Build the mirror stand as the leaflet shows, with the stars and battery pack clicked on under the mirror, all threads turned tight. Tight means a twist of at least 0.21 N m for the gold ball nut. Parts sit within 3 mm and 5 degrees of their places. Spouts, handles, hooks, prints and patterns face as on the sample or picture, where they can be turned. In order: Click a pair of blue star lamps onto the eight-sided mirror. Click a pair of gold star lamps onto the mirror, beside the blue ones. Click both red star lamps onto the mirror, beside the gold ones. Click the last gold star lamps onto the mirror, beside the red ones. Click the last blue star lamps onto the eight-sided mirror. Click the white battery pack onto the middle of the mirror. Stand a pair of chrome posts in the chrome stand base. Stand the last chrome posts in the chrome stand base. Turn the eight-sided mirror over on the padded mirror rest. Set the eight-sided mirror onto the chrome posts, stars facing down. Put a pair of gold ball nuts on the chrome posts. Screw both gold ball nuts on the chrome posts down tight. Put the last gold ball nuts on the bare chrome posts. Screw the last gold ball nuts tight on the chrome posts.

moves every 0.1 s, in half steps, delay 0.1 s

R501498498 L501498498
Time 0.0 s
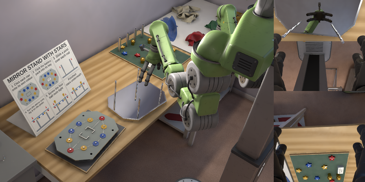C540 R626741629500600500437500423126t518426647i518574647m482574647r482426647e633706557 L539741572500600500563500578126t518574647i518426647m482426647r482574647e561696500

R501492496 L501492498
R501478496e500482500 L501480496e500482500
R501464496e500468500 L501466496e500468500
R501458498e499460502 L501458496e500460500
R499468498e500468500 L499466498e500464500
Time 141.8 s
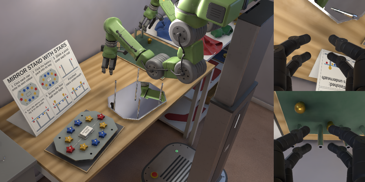C540 R534755719478596516443501418030t518477646i518524647m482523647r482477646e592721652 L485755601496600496478496403030t518523647i518477647m482477647r482524647e543712551

R492496483497506497500 L530484621503546497500e475474572
R483492466493512494500e490498499 L528486620503548497500e477470574
R466482436489520488500 L526484622503548497500
R450478411484528483500 L526484620503546497500
R442474403480532482500 L527482616505544497500
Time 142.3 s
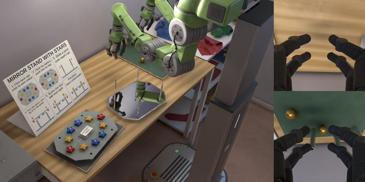C540 R527753707488599511432500427031t518477646i518524647m482523647r482477646e586719649 L493751637499600498436498423030t518523647i518477647m482477647r482524647e536702575

R444476403480532482500 L526484605505542497500
R457480423485524485500 L521488581502532499500
R475486449490516491500 L514490552502520499500
R491492474 L508494523504510501500
L503496505
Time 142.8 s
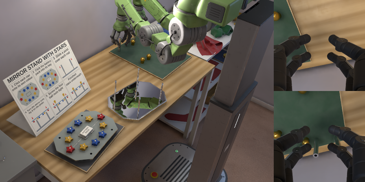C540 R518749690500600501419500441031t518477646i518524647m482523647r482477646e577713646 L497749656500600499419500441030t518523647i518477647m482476647r482524647e534694588

R501496496 L501498498502500501500
hold
hold
hold
hold
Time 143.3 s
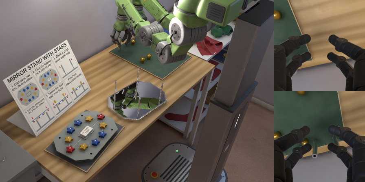C540 R518749690500600501419500441031t518477646i518524647m482523647r482477646e576713646 L497749656500600500419500441030t518523647i518477647m482476647r482524647e534695588

R504496495 L501498496
L499498496
hold
hold
hold
B503499499
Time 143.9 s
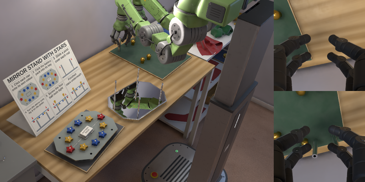C540 R518749690500600501419500441031t518477646i518524647m482523647r482477646e576713646 L497749656500600500419500441030t518523647i518477647m482477647r482524647e534695588

B510495495
R501498498 B521489490
B532482486
B540478482
B543476480
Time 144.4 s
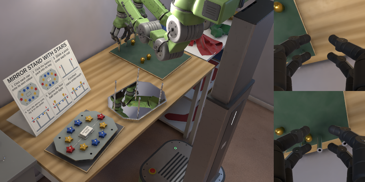C540 R518748699500600501418501443031t518477646i518524647m482523647r482477646e574713655 L496748666500600501417500444030t518523647i518477647m482477647r482524647e530694599

B542477480
B539479483
B532482486
B522487490
B510494494
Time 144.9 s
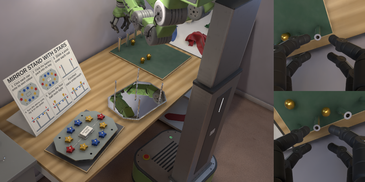C540 R518749730500600500414500449031t518477646i518524647m482523647r482477646e572713680 L494749698500600500414500449030t518523647i518477647m482477647r482524647e524695626

hold
hold
hold
hold
hold
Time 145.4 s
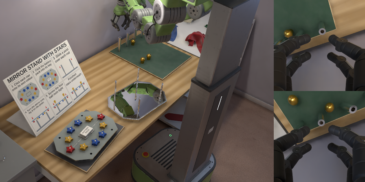C540 R519748731500600501413500450031t518477646i518524647m482523647r482477646e572713683 L494748700500600500413500450030t518523647i518477647m482477647r482524647e524695630

hold
hold
R504496495500500500500
hold
hold
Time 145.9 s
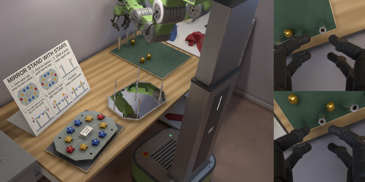C540 R519749733500600500413500450031t518477646i518524647m482523647r482477646e572713683 L494749701500600500413500450030t518523647i518477647m482476647r482524647e524695630

R499504498 L497506495
R495516496 L493516494
R493520496 L491522493
R493522496 L491524493
R497514495 L495516495
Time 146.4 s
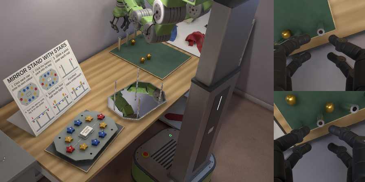C540 R517752732500600500413500450031t518477646i518524647m482523647r482477646e572714683 L493752700500600500413500450030t518523647i518477647m482477647r482524647e523696629

hold
R503498497 L501498496
hold
hold
R501498498
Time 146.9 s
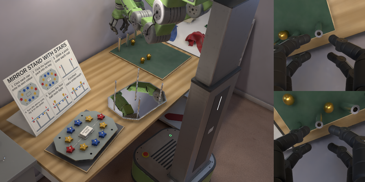C540 R517754732500600500413500450031t518477646i518524647m482523647r482477646e572714682 L492754700500600500413500450030t518523647i518477647m482477647r482524647e523697629

hold
L502498499
hold
hold
R500514500 L500514500
R499530502 L500530500
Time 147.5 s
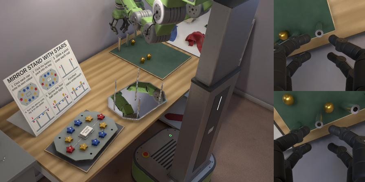C540 R517754732500600500413500450031t518477646i518524647m482523647r482477646e572714682 L492754700500600500413500450030t518523647i518477647m482476647r482524647e523697629

R499544502 L500544500
R499550502 L500550500
R500544500500500500500 L501546498
R501532496 L501534498502500499500
R501516496 L501516498
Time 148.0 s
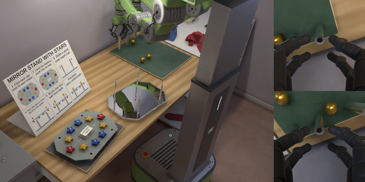C540 R516766733501600500413500450031t518477646i518524647m482523647r482477646e573716682 L492765701500600500413500450030t518523647i518477647m482477647r482524647e523701630

L501504496
hold
Rt500503500i500497500m500497500r500502500 Lt500496500i500503500m500503500r500496500
Rt500508500i500491500m500492500r500508500 Lt500491500i500508500m500508500r500491500
Rt500512500i500488500m500488500r500511500 Lt500489500i500512500m500512500r500488500
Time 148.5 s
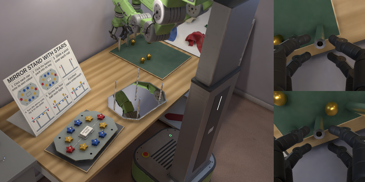C540 R516768733500600500413500450030t518477646i518523647m482523647r482477646e573716681 L492768701501600501413501450029t518522647i518477647m482477647r482523647e523702629

Rt500503500i500498500m500498500r500503500 Lt500495498i500507498m500507498r500493498
Rt500505498i500491497m500492497r500508497 Lt500498500i500501500m500501500r500498500
Rt500510496i500484493m500485494r500514494 Lm500503500r500497500
Rt500517493i500475489m500476490r500523490 Lt500492498i500510497m500508498r500491497
Ri500478490m500482492r500518492 Lt500487494i500519492m500517493r500483492
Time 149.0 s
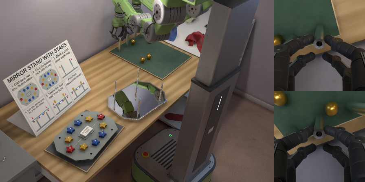C540 R516768733500600500413500450012t518486646i518514646m482511644r482489644e573716681 L492768701501600501413501450015t518515647i518484647m482485646r482514647e523702629

Rt500516493i500478490r500513494 Lt500483492i500525488m500521489r500479489
Li500524489m500516492r500485492
Li500524489
Lr500486493
hold
L501496498
R501482498 L501482498
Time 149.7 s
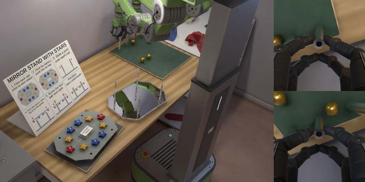C540 R516768733500600500413500450011t518487646i518514646m482505643r482494643e573716681 L492768701501600501413501450011t518513646i518486646m482494643r482505643e523702629

R501462498 L501462496
R501436496 L501436496
R502418494 L501420496
R499420489 L496422491
R494432484500498500500 L492434485498498499500
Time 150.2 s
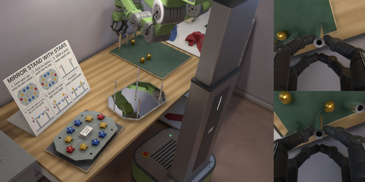C540 R516756733500600500413500450010t518487646i518514646m482505643r482494643e572714683 L492756701500600501413501450011t518513646i518486646m482494643r482505643e523698629

R490440478 L487442482
R480446459498496499500 L472448465500496500500
R472454436498492499500 L458454449500492500500
R463454417500490500500 L448456433500490500500
R453454403500490500500 L436458419498490499500
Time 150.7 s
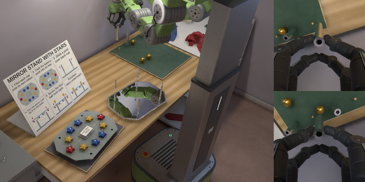C540 R511740722500600500416500446010t518487646i518514646m482505643r482494643e569704677 L485740692500600501416501446011t518513646i518486646m482494643r482505643e520693623

R448458396500490500500 L428462409498490499500
R447460394500488500500 L424464408498488499500
R447460394500488500500 L422464407498488499500
R447462394500488500500 L424462410498488501500
R449462394498488499500 L424462408498488501500
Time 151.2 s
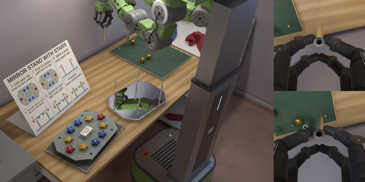C540 R499731697500600501421501439010t518487646i518514646m482505643r482494643e564696667 L467731671501600501421501439011t518513646i518486646m482494643r482505643e514690613

R451460395498488501500 L426462408498488499500
R450462397499488502500 L428464411500488500500
R452464399499490502500 L430464416499488502500
R460468414500492500500 L442468427498490501500
R474476439500492500500 L460478449
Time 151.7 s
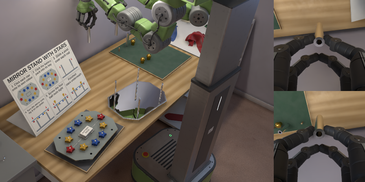C540 R483720667500600501429501430010t518487646i518514646m482505643r482494643e553685653 L445720645500600501429501429011t518513646i518486646m482494643r482505643e505681602

R488486468 L479486473498496501500
R499494489498498501500e492500498 L494492490e495484496
hold
hold
hold
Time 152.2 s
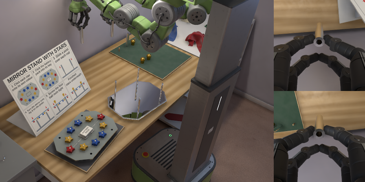C540 R480718660500600500431500428010t518487646i518514646m482505643r482494643e552683651 L441718640500600500431500428011t518513646i518486646m482494643r482505643e503678600

hold
hold
R504498501
hold
hold
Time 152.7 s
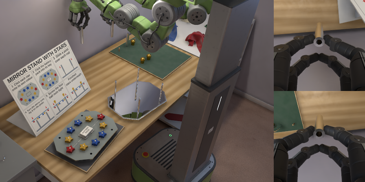C540 R480718660500600500431500428010t518487646i518514646m482505643r482494643e552683651 L440718640500600500431500428011t518513646i518486646m482494643r482505643e503678600

hold
hold
hold
B494499502
B482499505
